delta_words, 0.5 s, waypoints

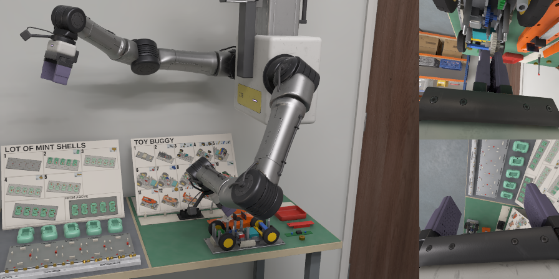R -445 163 1299, -24 95 -19, -61 0 80, 94. L 77 596 1371, 54 82 19, -31 -1 95, 4. Base. Camera 1496, 1 25 97, 100 -2 0

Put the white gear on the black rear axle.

R right 0 L right 1 down 3 near 2 tipaway 0 close 4 B500500500
